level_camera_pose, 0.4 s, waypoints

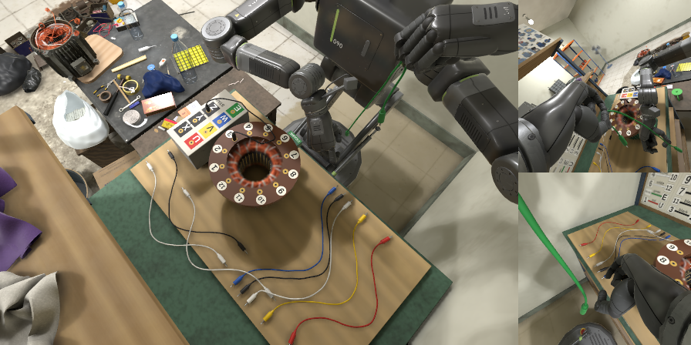R 214 682 340, 58 81 -1, -16 10 -98, 15, tips 17 26 106, 17 67 107, 6 44 74, -10 40 66, -22 39 59. L 226 338 318, -33 94 8, 92 34 -21, 0, tips 18 -40 106, 19 -51 107, 7 -45 63, -10 -43 56, -22 -42 51. Base. Camera 832, -2 93 37, 100 2 0
R553670335558581499484510402015t500500500i500500500m500500500r500500500l500500500 L556585329467594508592534479000t500500500i500500500m500500500r500500500l500500500 B500500500

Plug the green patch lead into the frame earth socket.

R555671333565576505495511401015r500500499l501500499 L556585330467594508592534479000t501483488i504516488m500500501l501501500
